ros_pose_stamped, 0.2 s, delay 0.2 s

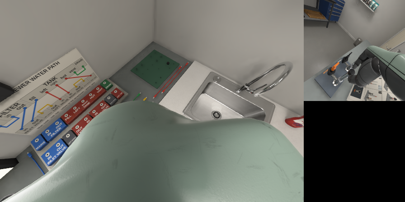R -101 790 1113, -3 2 -100, -74 67 3, 14, tips 20 33 149, 21 80 150, 8 53 82, -13 48 75. Base. Camera 86 -19 1639, 38 -14 -91, -34 -94 0
pose: {position: {x: -0.1011, y: 0.7897, z: 1.1129}, orientation: {x: 0.403, y: -0.915, z: -0.015, w: 0.008}}
gripper: {position: 0.0142}
thumb: {thumb_x: 0.0201, thumb_y: 0.0328, thumb_z: 0.1488}
index: {index_x: 0.0205, index_y: 0.0796, index_z: 0.1503}
middle: {middle_x: 0.0084, middle_y: 0.0527, middle_z: 0.0819}
ring: {ring_x: -0.0131, ring_y: 0.0484, ring_z: 0.0748}
base: {forward: 0.0000, left: 0.0000, turn_left: 0.000}

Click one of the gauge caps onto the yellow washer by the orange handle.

pose: {position: {x: -0.1012, y: 0.7901, z: 1.1279}, orientation: {x: 0.403, y: -0.915, z: -0.012, w: 0.005}}
gripper: {position: 0.0095}
thumb: {thumb_x: 0.0191, thumb_y: 0.0367, thumb_z: 0.1488}
index: {index_x: 0.0206, index_y: 0.0746, index_z: 0.1503}
middle: {middle_x: 0.0075, middle_y: 0.0524, middle_z: 0.0891}
ring: {ring_x: -0.0136, ring_y: 0.0483, ring_z: 0.0790}
